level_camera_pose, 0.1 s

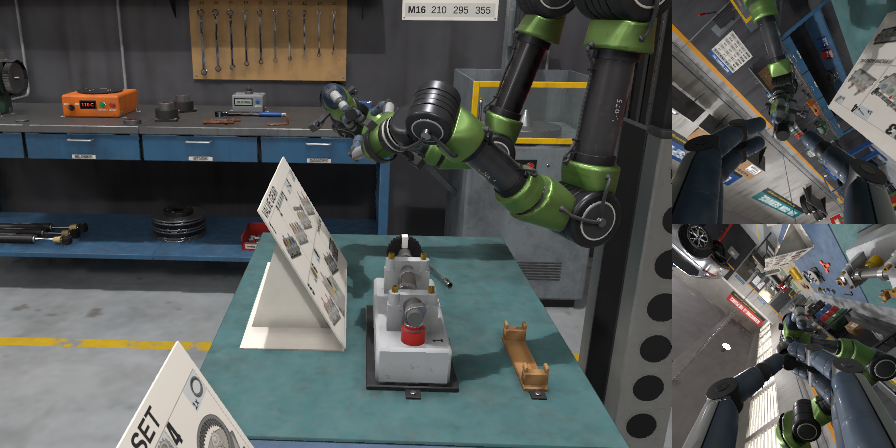R 25 189 1279, 15 2 -99, 61 78 11, 4, tips 0 -8 144, 12 13 147, -12 14 147. L 64 207 1186, -17 4 98, -65 75 -14, 40, tips 0 29 145, 12 -28 147, -12 -28 146. Base. Camera 585, 0 32 95, 100 -1 0
R506547570515502401561578511004t500500500i500500500m500500500 L516552547483504598435575486040t500500500i500500500m500500500 B500500500

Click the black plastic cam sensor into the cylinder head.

R512552566517497401562578508000t500507497i500491496m500490496
